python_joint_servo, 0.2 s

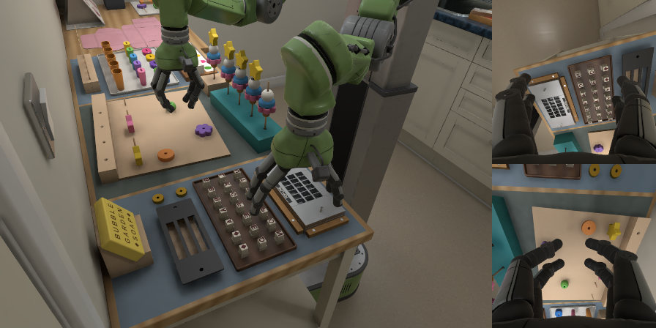R joints -31 -3 56 59 127 138 150, 477 40 154, 6 2 -100, 99 15 6, 34, tips 18 -25 147, 18 25 146, -18 25 147, -18 -25 146. L joints 40 -33 77 67 124 142 -107, 347 425 148, 0 0 -100, 98 -18 0, 126, tips 18 74 147, 18 -74 147, -18 -74 147, -18 74 147. Torso joints 841. Base. Camera 581 799 576, -27 -72 -64, -94 34 2
right.servo_j([-0.546, -0.051, 0.972, 1.026, 2.216, 2.405, 2.621])
right.gripper.move(0.034)
right.move_thumb(0.018, -0.025, 0.147)
right.move_index(0.018, 0.025, 0.146)
right.move_middle(-0.018, 0.025, 0.147)
right.move_ring(-0.018, -0.025, 0.146)
left.servo_j([0.705, -0.578, 1.336, 1.163, 2.170, 2.483, -1.861])
left.gripper.move(0.126)
left.move_thumb(0.018, 0.074, 0.147)
left.move_index(0.018, -0.074, 0.147)
left.move_middle(-0.018, -0.074, 0.147)
left.move_ring(-0.018, 0.074, 0.147)
torso.move(0.841)
base.move(0.000, 0.000, 0.000)

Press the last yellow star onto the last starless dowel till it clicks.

right.servo_j([-0.515, 0.172, 0.750, 0.930, 2.345, 2.217, 2.722])
right.move_thumb(0.018, -0.024, 0.146)
right.move_ring(-0.018, -0.024, 0.146)
left.servo_j([0.706, -0.579, 1.337, 1.162, 2.170, 2.484, -1.862])
